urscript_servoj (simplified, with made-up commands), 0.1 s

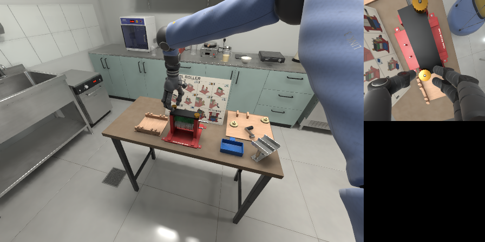R joints 118 6 -121 82 -66 30 23, 847 71 193, 1 0 -100, -79 62 0, 39, tips 0 -31 176, 15 30 178, -15 30 178. Torso joints 682. Base. Head 2 39. Camera 144 0 649, 77 3 -63, 4 -100 0
servoj([2.0513, 0.1053, -2.1098, 1.4360, -1.1498, 0.5263, 0.4086])
rq_move(190)
set_thumb([0.000, -0.031, 0.176])
set_index([0.015, 0.030, 0.178])
set_middle([-0.015, 0.030, 0.178])
set_torso([0.682])
set_base([0.000, 0.000, 0.0000])
set_head([0.0359, 0.6801])

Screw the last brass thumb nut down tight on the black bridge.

servoj([2.0915, 0.0820, -2.1837, 1.4478, -1.0643, 0.5750, 0.0062])
rq_move(189)
set_thumb([0.000, -0.032, 0.176])
set_base([0.000, 0.000, -0.0002])
